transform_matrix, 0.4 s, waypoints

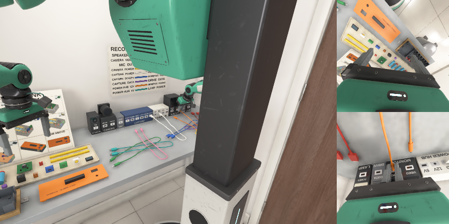R 520 -556 50, 49 -8 -87, 16 99 0, 10. L 367 342 212, 0 0 -100, -41 91 0, 110. Base. Camera -291 397 548, 64 -66 -39, -70 -71 5
right matrix: -0.860 0.157 0.486 0.520 0.137 0.988 -0.076 -0.556 -0.492 0.001 -0.871 0.050; gripper: 0.010
left matrix: -0.913 -0.407 0.003 0.367 -0.407 0.913 0.003 0.342 -0.004 0.002 -1.000 0.212; gripper: 0.110
base: 0.000 0.000 0.000

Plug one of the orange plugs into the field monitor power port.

right matrix: -0.856 0.166 0.489 0.534 0.145 0.986 -0.081 -0.559 -0.496 0.002 -0.868 0.050; gripper: 0.000
left matrix: -0.914 -0.405 0.000 0.367 -0.405 0.914 0.005 0.341 -0.003 0.005 -1.000 0.212
base: 0.001 0.000 0.000
